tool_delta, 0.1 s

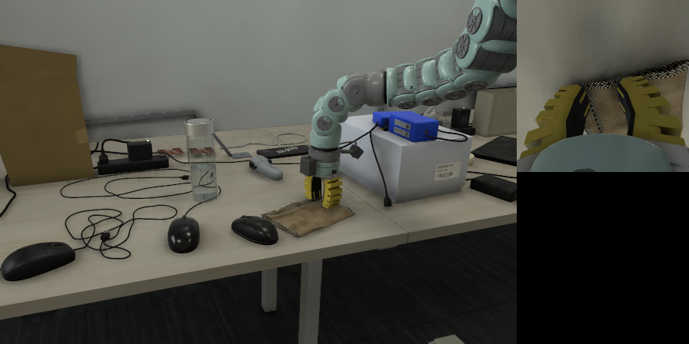R 146 423 968, 0 100 0, 55 0 -83, 32. Camera 437, 0 35 94, 100 0 0

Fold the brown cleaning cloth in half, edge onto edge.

R500501492500500500498
